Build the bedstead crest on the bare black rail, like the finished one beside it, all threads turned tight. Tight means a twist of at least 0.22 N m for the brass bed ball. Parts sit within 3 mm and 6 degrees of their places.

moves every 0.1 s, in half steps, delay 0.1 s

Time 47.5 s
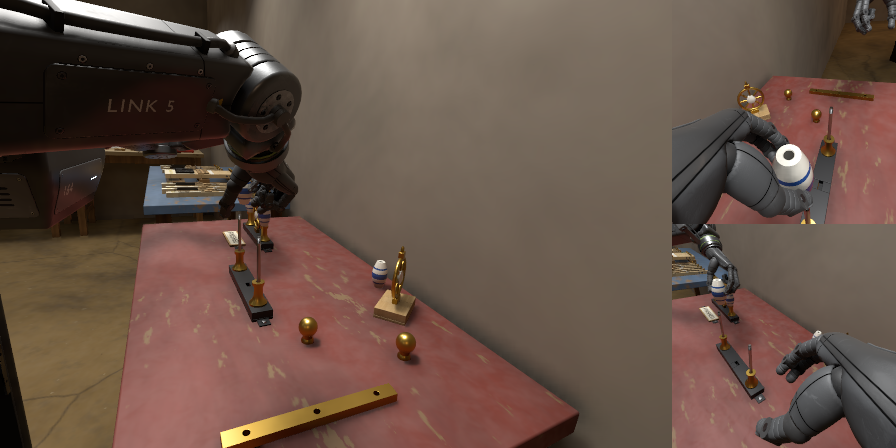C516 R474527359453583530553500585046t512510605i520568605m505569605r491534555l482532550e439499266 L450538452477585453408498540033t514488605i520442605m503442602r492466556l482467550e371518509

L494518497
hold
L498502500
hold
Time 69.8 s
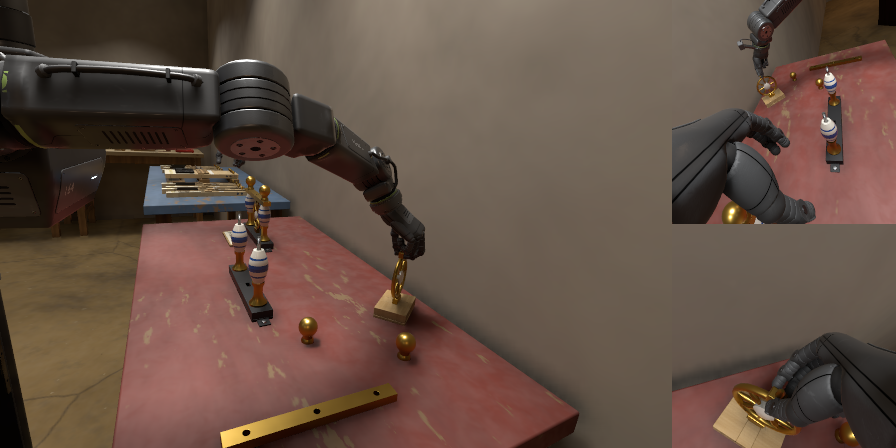C516 R544561418500594533592513462008t513528605i518549603m504548600r491534555l482532550e477497353 L428527491486595474413500549058t512496604i520426605m505426605r492466556l482467550e343496506

R498498498t500513496
R498492498
R498484498
R498464498
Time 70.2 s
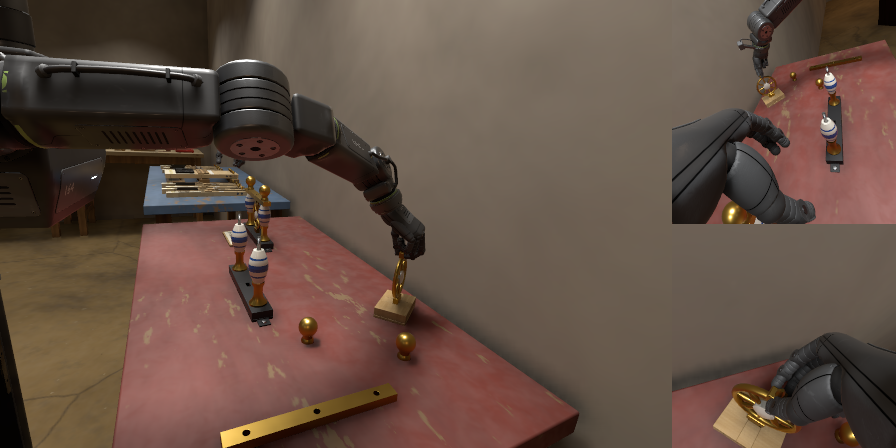C516 R544561418500594533592513462007t512529605i519549603m504549600r491534555l482532550e477497353 L428527491486595474413500549058t512496604i520426605m505426605r492466556l482467550e343496506

R498442498
R497432495
R497442495e498470502
R497458495
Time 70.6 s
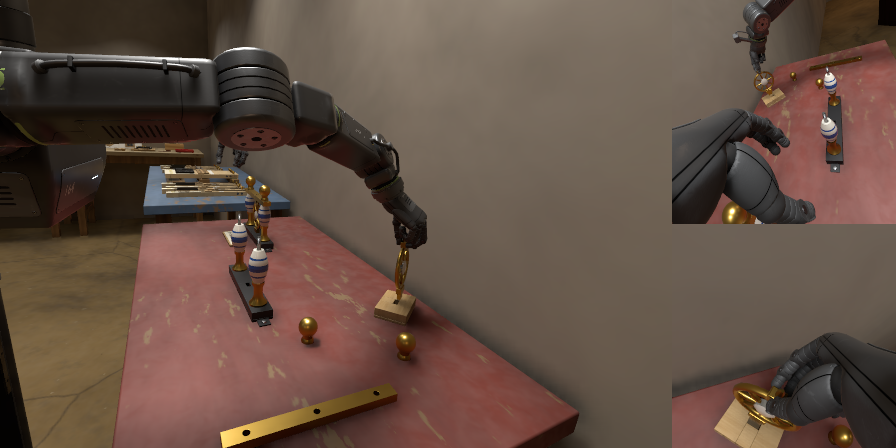C516 R544553418500594533592513462008t512529605i519549603m504549601r491534555l482532550e477493352 L428527491486595474413500549058t512496604i520426605m505426605r492466556l482467550e343496506

hold
hold
hold
hold
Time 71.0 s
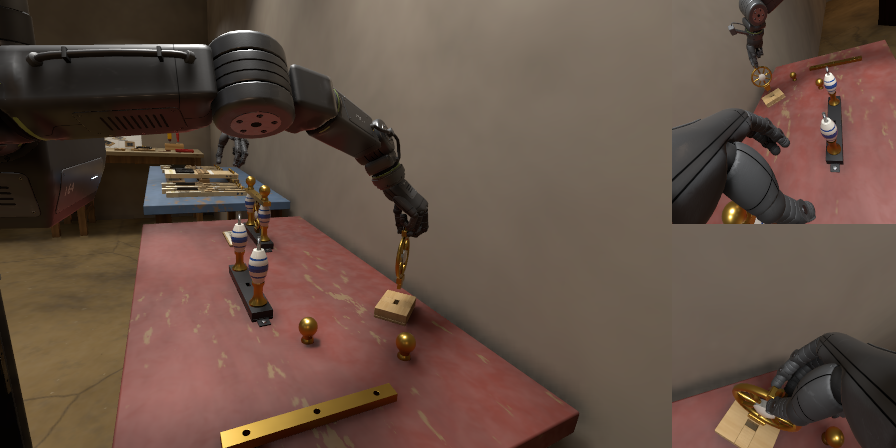C516 R543548418500594533592513462008t512529605i519549603m504549601r491534555l482532550e477490352 L428527491486595474413500549058t512496604i520426605m505426605r492466556l482467550e343496506

R486496498500498500500
R469496501500492500500
R440496504500482500500
R414496508500474500500
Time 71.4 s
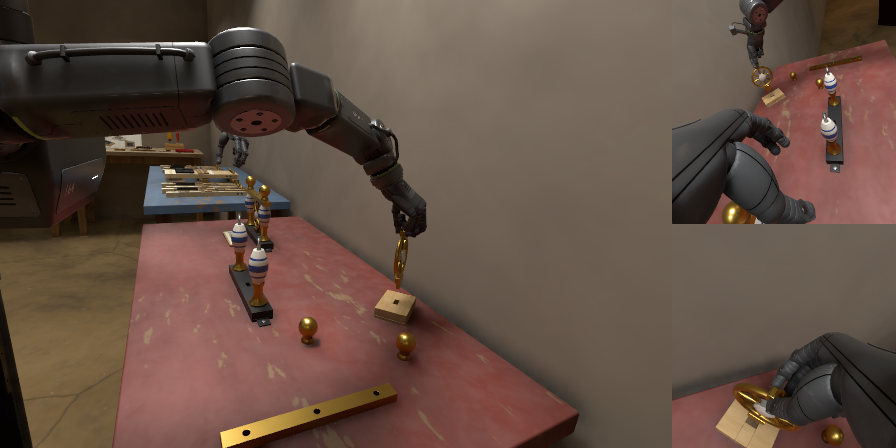C516 R542548419499594533592513464008t512529605i519549603m504549601r491534555l482532550e477489351 L428527491486595474413500549058t512496604i520426605m505426605r492466556l482467550e343496506

R391498510500468502500e500466453
R376498514500464502500e497464459
R368498515499460504500e496468463
R364498516501460504500e495472469
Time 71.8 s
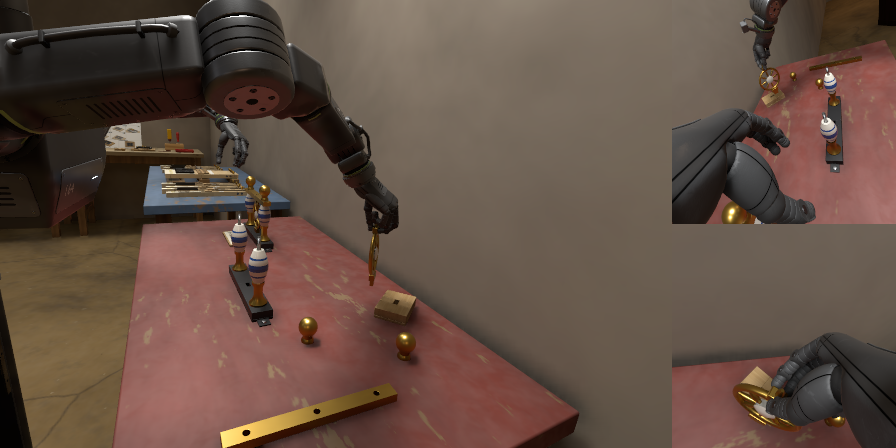C516 R525548421494595532597513480008t512529605i519549603m504549601r491534555l482532550e477483343 L428527491486595474413500549058t512496604i520426605m505426605r492466556l482467550e343496506

R366496514501460504500
R366498514500460502500
R366498514500458502500
R366498516500458502500e496486501
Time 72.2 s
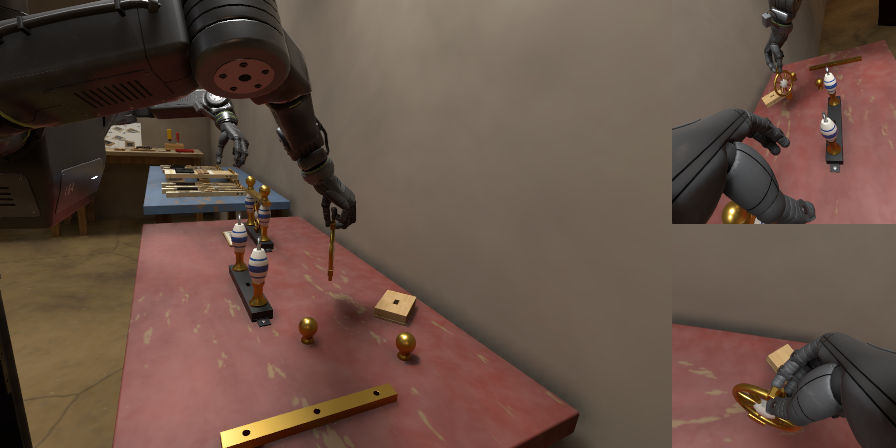C516 R502548424486594530599514503008t512529605i519549603m504549601r491534555l482532550e476479338 L428527491486595474413500549058t512496604i520426605m505426605r492466556l482467550e343496506

R366498516499458504500e494484509
R366496516499460504500e493484517
R366498516499460504500e494488523
R372500515500462502500e495494528
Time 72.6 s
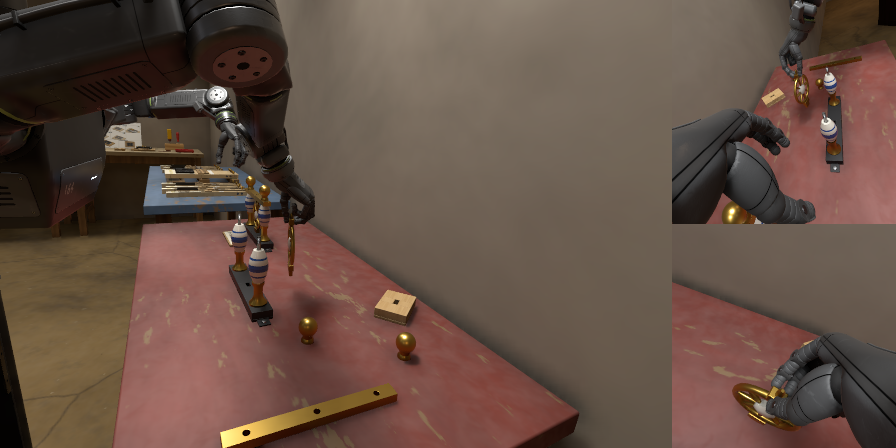C516 R480548427478594525595515526008t512529605i519549603m504549601r491534555l482532550e475476339 L428527491486595474413500549058t512496604i520426605m505426605r492466556l482467550e343496506

R392514513500468502500e499506530
R419530509500476502500e501514533
R453538502500486502500
R478536500
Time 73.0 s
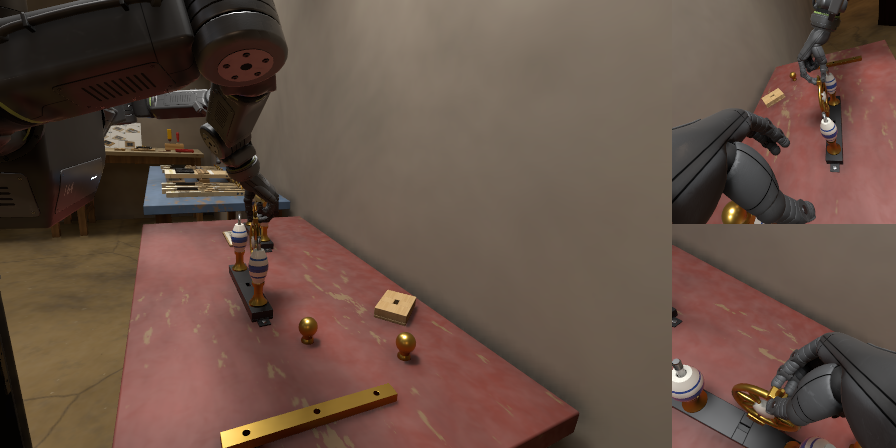C516 R461551429473594520588516544008t512529605i519549603m504549601r491534555l482532550e475476344 L428527491486595474413500549058t512496604i520426605m505426605r492466556l482467550e343496506

R492524499
hold
hold
hold
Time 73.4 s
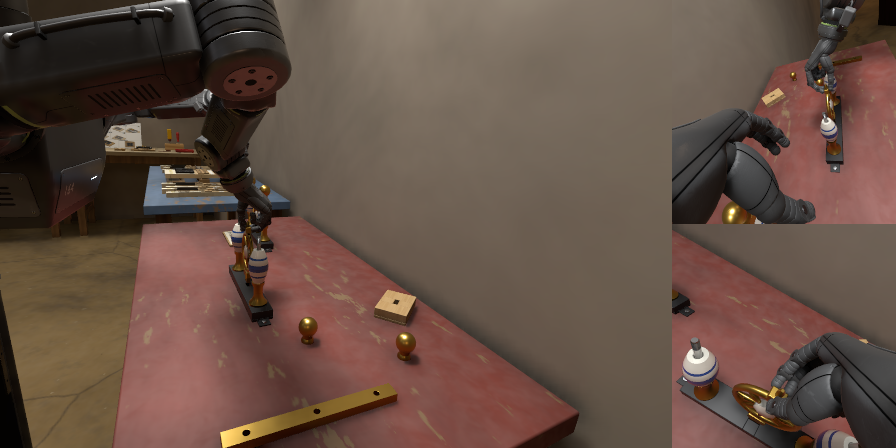C516 R458556430472594519587517546008t512529605i519549603m504549601r491534555l482532550e475480346 L428527491486595474413500549058t512496604i520426605m505426605r492466556l482467550e343496506

hold
R500502498
R500506498
R500508498
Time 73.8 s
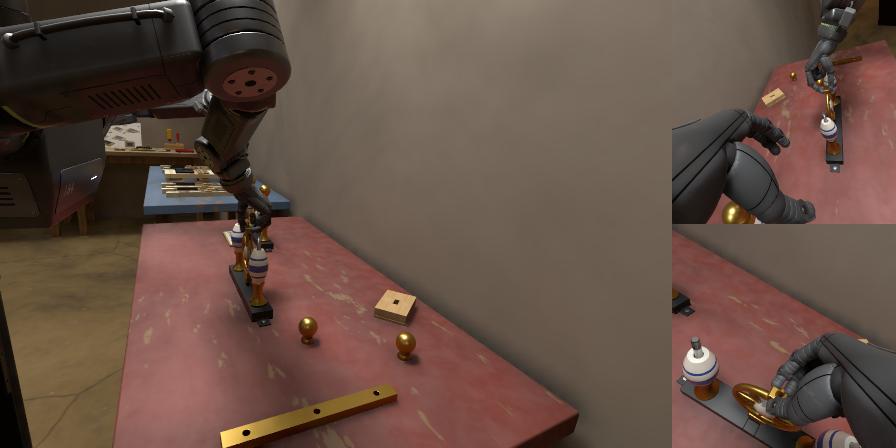C516 R458556430472594519587517546008t512529605i519549603m504549601r491534555l482532550e475480346 L428527491486595474413500549058t512496604i520426605m505426605r492466556l482467550e343496506

R500508498
R498508498
R499508496
hold
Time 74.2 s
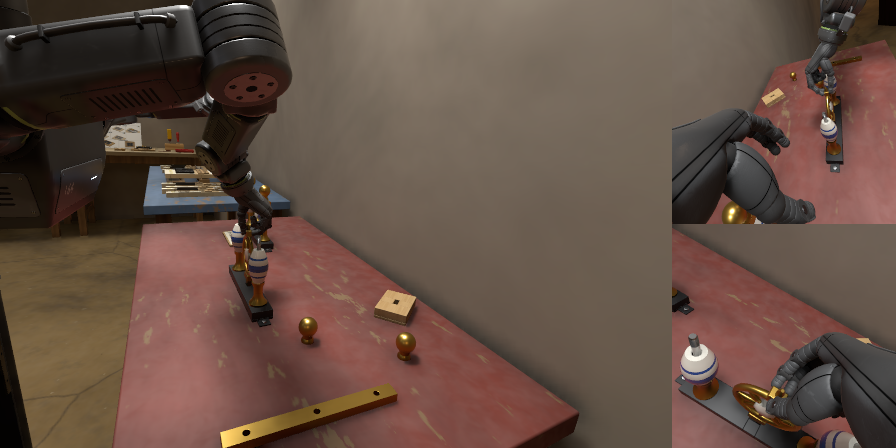C516 R458558430472594519587517546008t512529605i519549603m504549601r491534555l482532550e476481347 L428527491486595474413500549058t512496604i520426605m505426605r492466556l482467550e343496506

hold
hold
hold
R498502498
R498508500500498500500
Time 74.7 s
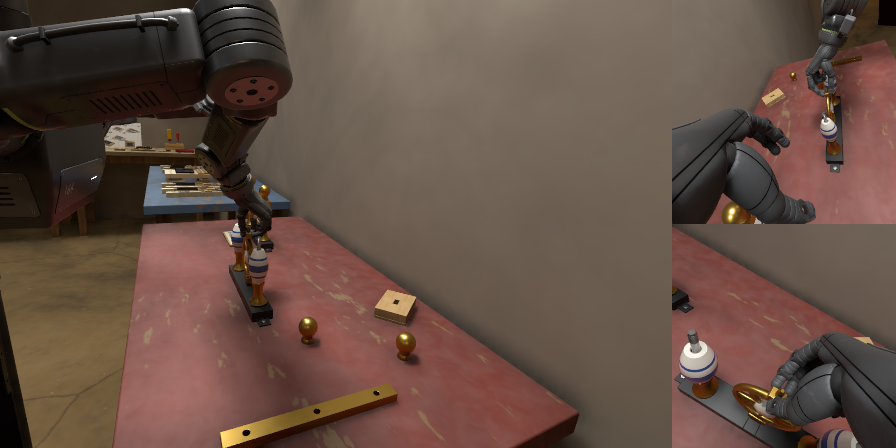C516 R458559430472594519587517546008t512529605i519549603m504549601r491534555l482532550e476482347 L428527491486595474413500549058t512496604i520426605m505426605r492466556l482467550e343496506

R498512500
R500510498
R498506498
hold
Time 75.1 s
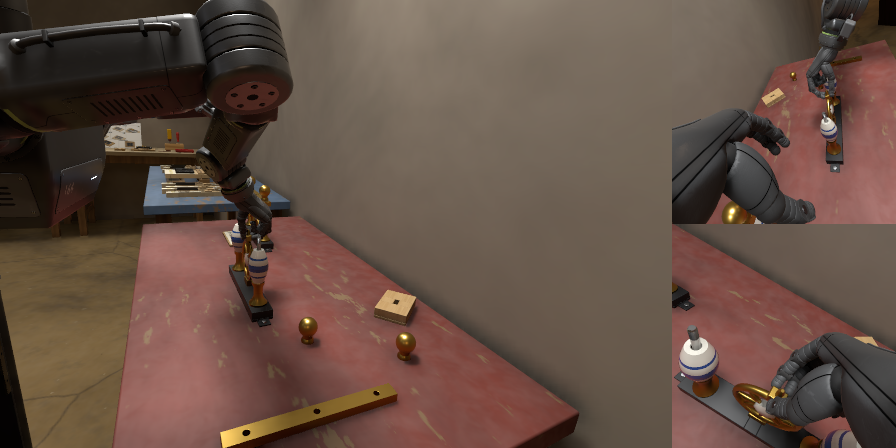C516 R458561430472594519587517547008t512529605i519549603m504549601r491534555l482532550e476483347 L428527491486595474413500549058t512496604i520426605m505426605r492466556l482467550e343496506

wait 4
R500500498
hold
hold
hold
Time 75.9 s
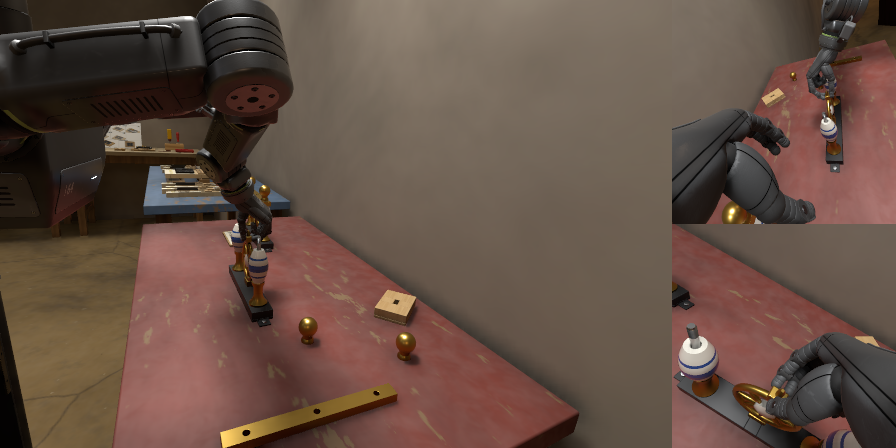C516 R458561430472594519587517547007t512529605i519549603m504549600r491534555l482532550e476484347 L428527491486595474413500549058t512496604i520426605m505426605r492466556l482467550e343496506

R498502498t500501500i500497499m500498499
Rt500501500i500500501m500499500
Rt500499500i500501500m500501500
R498500498t500499499i500502500m500502500
Rt500499499i500503499m500503500
Rt500498499i500504500m500503500
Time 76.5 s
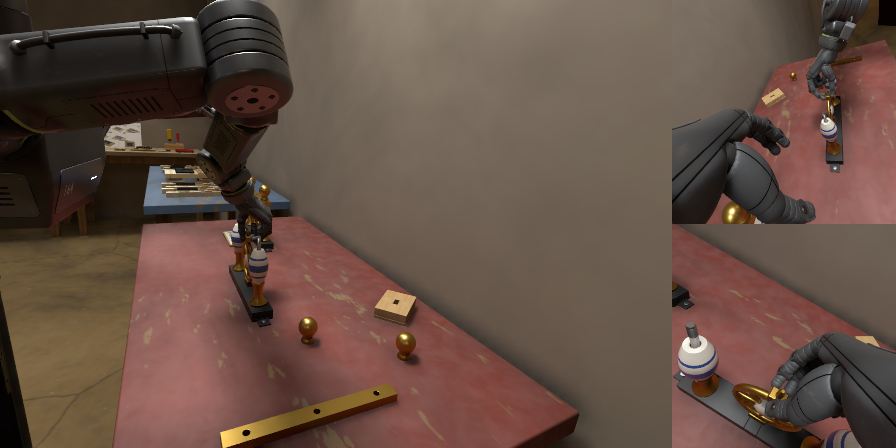C516 R458562430472594519587517547011t512527605i519550604m504550600r491534555l482532550e476484347 L428527491486595474413500549058t512496604i520426605m505426605r492466556l482467550e343496506

Rt500489500i500511502m500511503
Rt501485500i501516502m500517504
Rm501515504
Ri501506500
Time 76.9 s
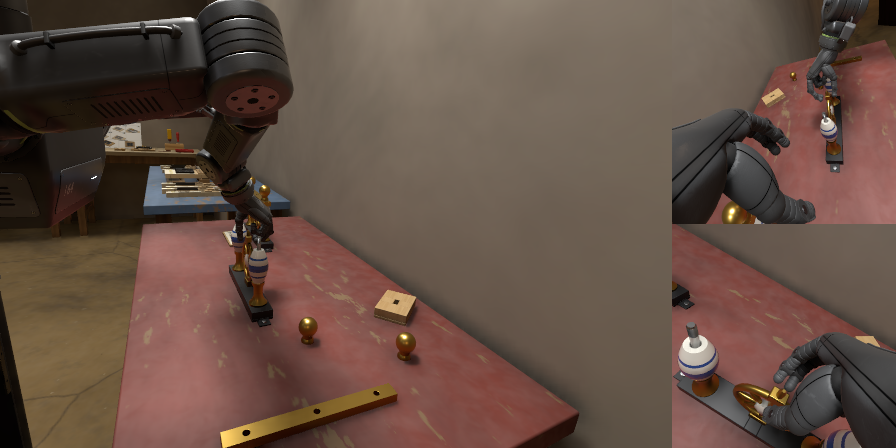C516 R458562430472594519587517547029t512519605i519560605m504560603r491534555l482532550e476484347 L428527491486595474413500549058t512496604i520426605m505426605r492466556l482467550e343496506

Rt500498500m501502501
Rm500498500
Rm500498500
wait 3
R498492498
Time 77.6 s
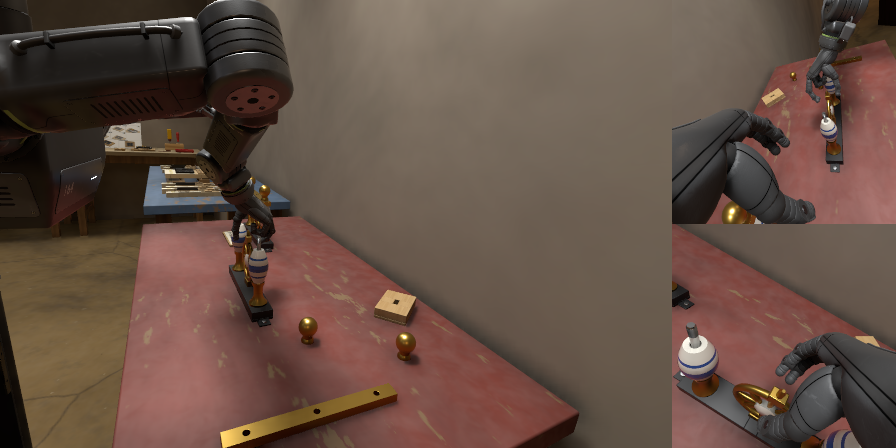C516 R458562430472594519587517547042t513512605i520566605m505567605r491534555l482532550e476484347 L428527491486595474413500549058t512496604i520426605m505426605r492466556l482467550e343496506

R498480498
R502458490500496498500e495466481
R510432477500490498500e490448462
R524424451501478496500e488440425
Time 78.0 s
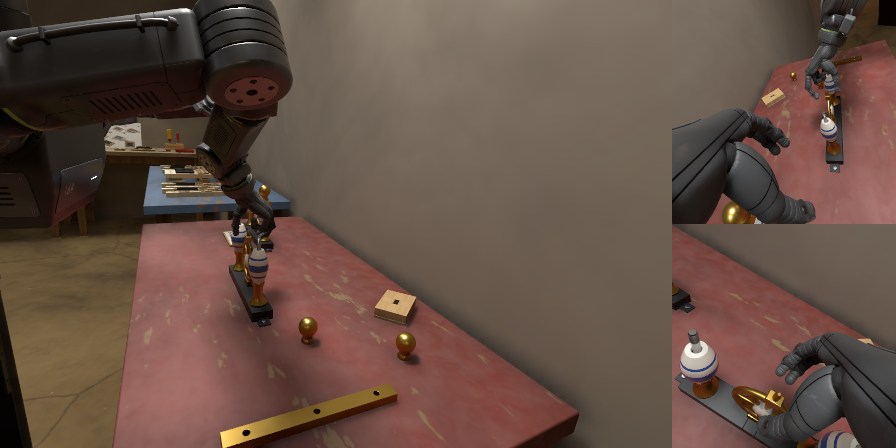C516 R458557430472594518586516548042t513512605i520566605m505567605r491534555l482532550e476482346 L428527491486595474413500549058t512496604i520426605m505426605r492466556l482467550e343496506

R539436421499462494500
R551454397499450492500
R557468386499444492500
R562478381499442492500
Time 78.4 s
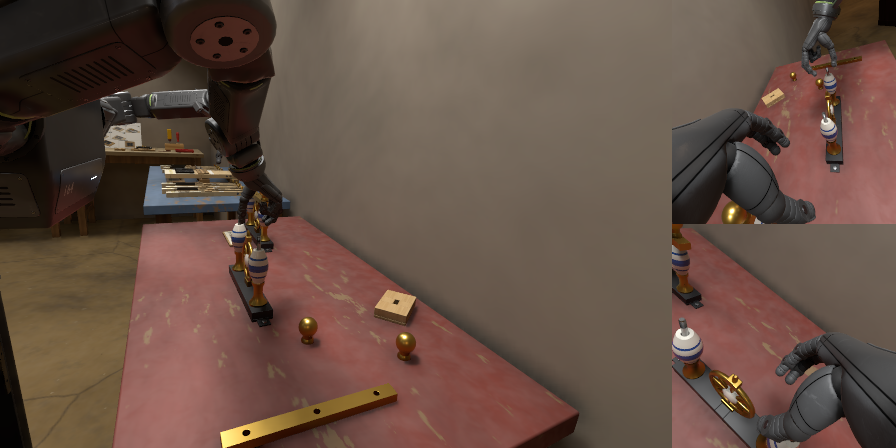C516 R465547416472595512574513566042t513512605i520566605m505567605r491534555l482532550e474473330 L428527491486595474413501549058t512496604i520426605m505426605r492466556l482467550e343496506

R562486381500440490500 L498500498
R562492381502440490500
R560496380502438490500
R561498378504438490500e464564397
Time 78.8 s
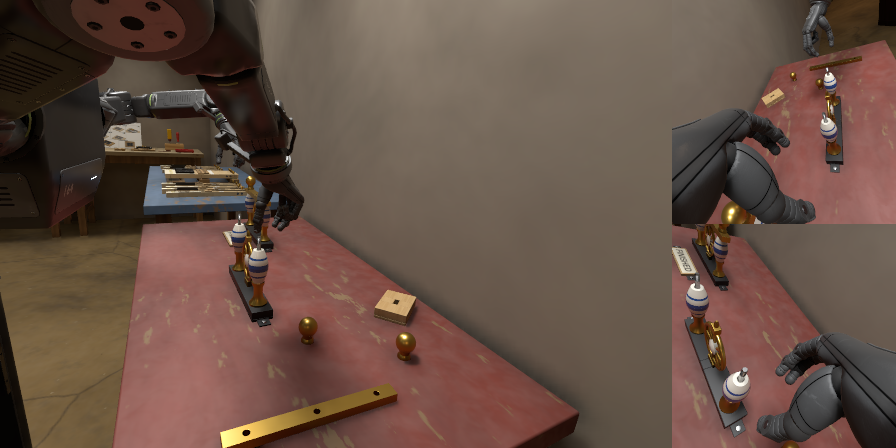C516 R476545396475597503548510587042t513512605i520566605m505567605r491534555l482532550e469477305 L428527491486595474413501549058t512496604i520426605m505426605r492466556l482467550e343496506

R561500376504438490500e464562413
R561504376505438493500e467556432
R561512378505438493500e474550451
R558526382505440493500e483544469
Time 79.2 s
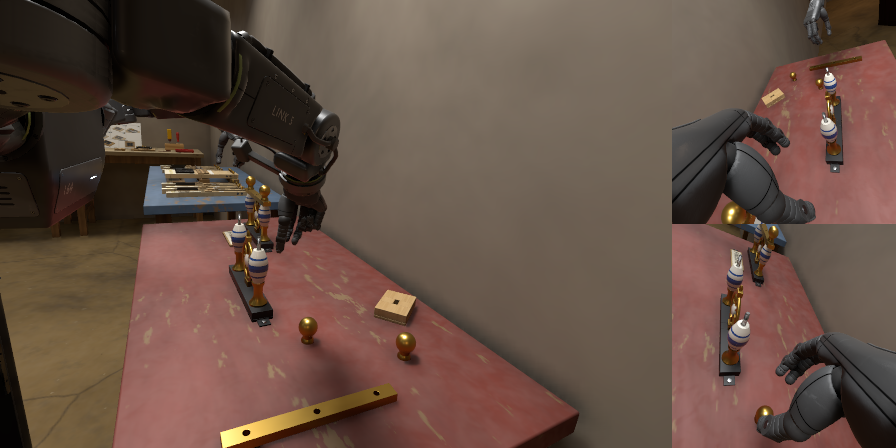C516 R487545375480598498514505599042t513512605i520566605m505567605r491534555l482532550e463487288 L428527491486595474413501549058t512496604i520426605m505426605r492466556l482467550e343496506

R555546389505442495500
R552568397505448495500
R546586406505452497500
R540596415503458496500
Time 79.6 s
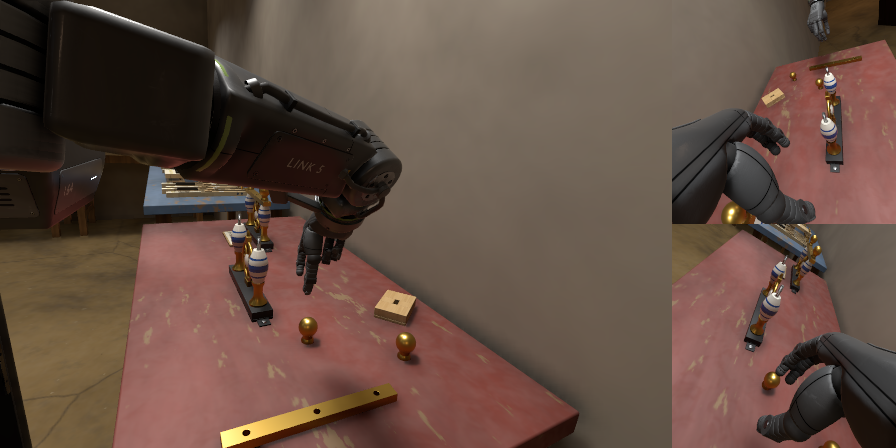C516 R497553356485599496482501598042t513512605i520566605m505567605r491534555l482532550e460495284 L428527491486595474413500549058t512496604i520426605m505426605r492466556l482467550e343496506

R537600423503462496500
R529596438503470496500e524532526
R517586456500478498500e522530528
R508572475
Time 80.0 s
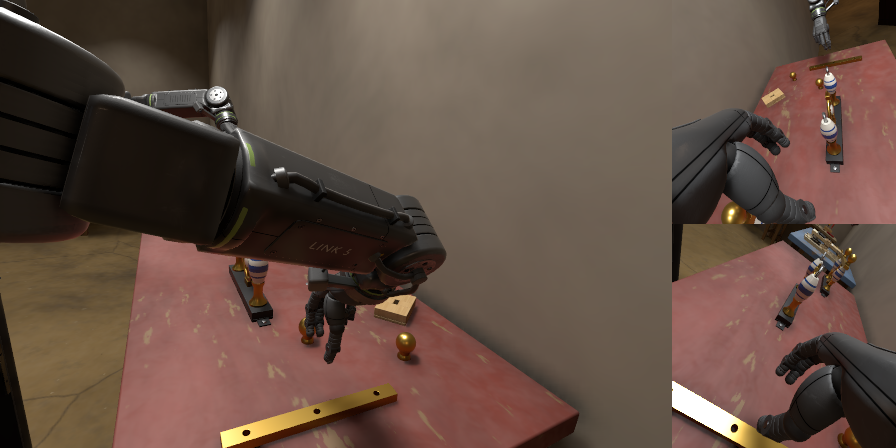C516 R503570344487599496462499592042t513512605i520566605m505567605r491534555l482532550e463502286 L428527491486595474413500549058t512496604i520426605m505426605r492466556l482467550e343496506

R502556488
R499540496500498498500
hold
hold
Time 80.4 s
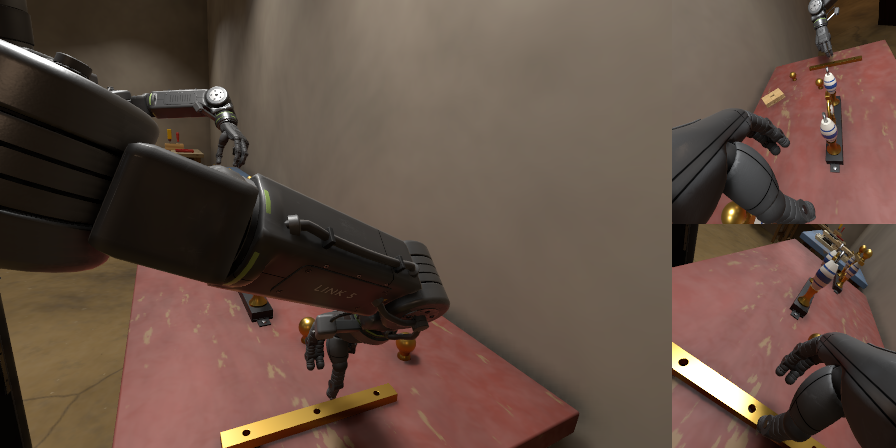C516 R504579342488599495458499591042t513512605i520566605m505567605r491534555l482532550e465506289 L428527491486595474413500549058t512496604i520426605m505426605r492466556l482467550e343495506

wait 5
R498498500
hold
hold
R496506499
R496516499498500500500
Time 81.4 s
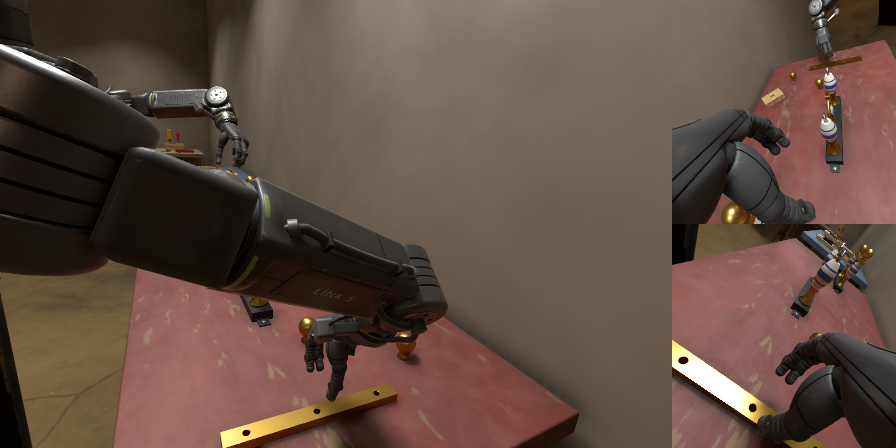C516 R504580342488599495458499591042t513512605i520566605m505567605r491534555l482532550e465507289 L428527491486595474413500549058t512496604i520426605m505426605r492466556l482467550e343495506

R494530499
R492540497
R492546497
R490546496
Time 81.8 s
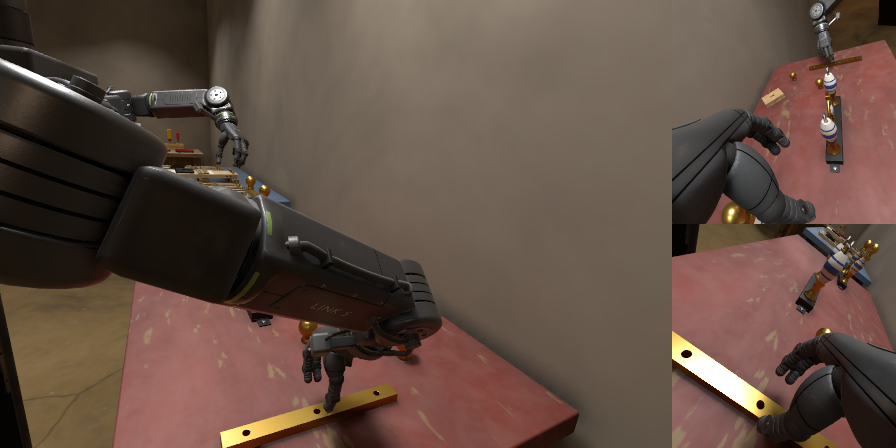C516 R503585342488599494458500591042t513512605i520566605m505567605r491534555l482532550e465509290 L428527491486595474413500549058t512496604i520426605m505426605r492466556l482467550e343495506

R492540497
R494530497
Re505502507
R498506500
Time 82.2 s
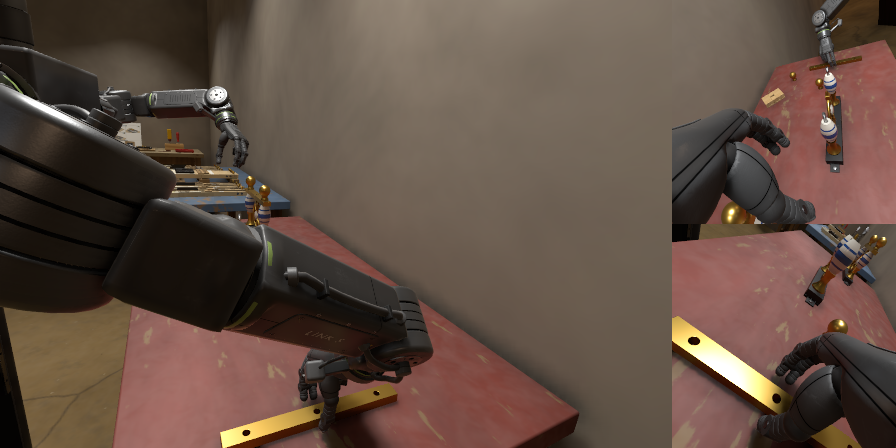C516 R502592341488599494458500591042t513512605i520566605m505567605r491534555l482532550e465512291 L428527491486595474413500549058t512496604i520426605m505426605r492466556l482467550e343495506

hold
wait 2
Rt500503499i500498500m500498500
Rt500505499i500495500m500496500
Rm500496500
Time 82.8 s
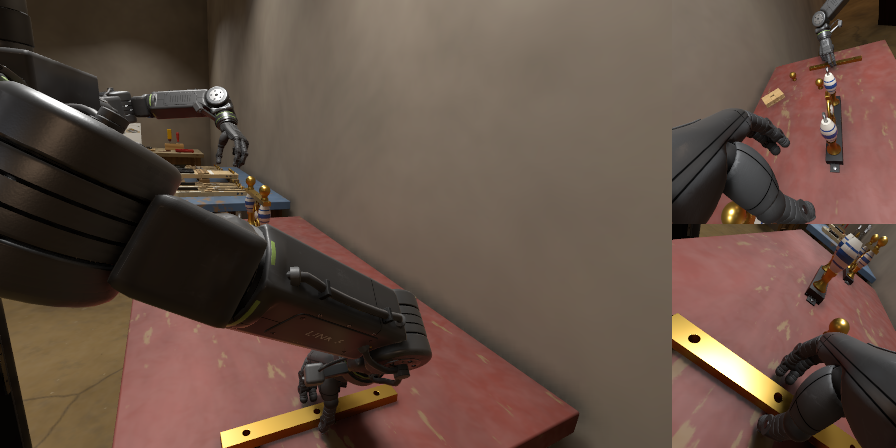C516 R502592341488599494458500591040t513514604i520566605m505566605r491534555l482532550e466512291 L428527491486595474413500549058t512496604i520426605m505426605r492466556l482467550e343496506

Rt500504500i500496500m500496500
Rt500503500i500496500m500496500
Rt500503500i500496500m500496500
Rt500503500i500496500m500496500
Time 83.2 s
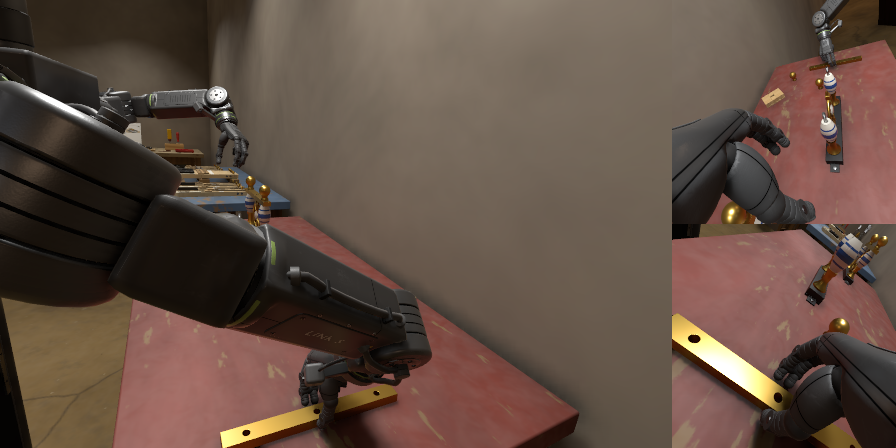C516 R502592341488599494458500591030t513518604i520560605m505561605r491534555l482532550e466512291 L428527491486595474413500549058t512496604i520426605m505426605r492466556l482467550e343496506

Rt500503500i500496500m500496500
Rt500503500i500496500m500496500
Rt500499500i500496500m500496500
Rt500498500i500496500m500496500
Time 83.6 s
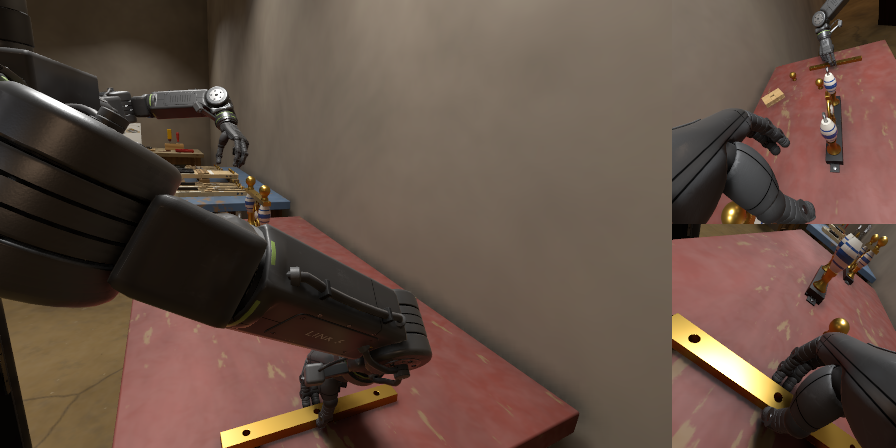C516 R503592341488599494458500591023t513520604i520555605m505556605r491534555l482532550e466512291 L428527491486595474413500549058t512496604i520426605m505426605r492466556l482467550e343496506

Ri500501500m500496500
R498500498t500505499i499499499m500499499
Rt501513498i499496499m500497498r500500498l500501499
Rt501519496i499492498m500494497l500500498
Rm500492497r500500498
R498498500t501517495i499491497m500491496r500500498l501500498
